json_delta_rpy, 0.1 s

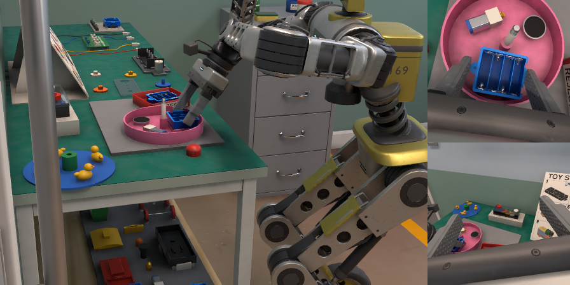R 420 -109 300, 77 64 -7, 63 -74 22, 110. L 441 157 45, 54 15 -83, 27 -96 0, 75. Base. Camera 458 1466 514, -6 -92 -38, -100 5 3

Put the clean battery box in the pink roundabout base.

{"left": {"position": {"x": -0.2, "y": 0.1, "z": -3.4}, "grip": 0.64}}
